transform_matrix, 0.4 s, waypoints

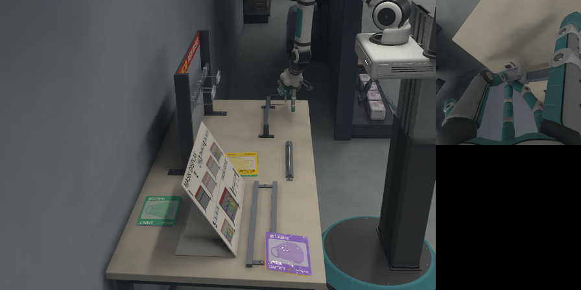R 433 -295 112, 23 -43 -88, 97 4 23, 13, tips 0 -14 147, 110 -35 132, 9 12 147, -9 12 147, -112 -37 130. Base. Camera 588 1931 1057, 7 -87 -48, -100 -6 -5
matrix: 0.067 0.971 0.228 0.433 0.904 0.037 -0.425 -0.295 -0.421 0.234 -0.876 0.112; gripper: 0.013; thumb: 0.000 -0.014 0.147; index: 0.110 -0.035 0.132; middle: 0.009 0.012 0.147; ring: -0.009 0.012 0.147; little: -0.112 -0.037 0.130
base: 0.000 0.000 0.000

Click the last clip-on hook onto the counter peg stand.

matrix: 0.067 0.971 0.229 0.432 0.904 0.038 -0.425 -0.295 -0.421 0.236 -0.876 0.101; gripper: 0.000; thumb: 0.000 -0.006 0.147; index: 0.114 -0.036 0.128; middle: 0.004 0.005 0.146; ring: -0.004 0.004 0.148
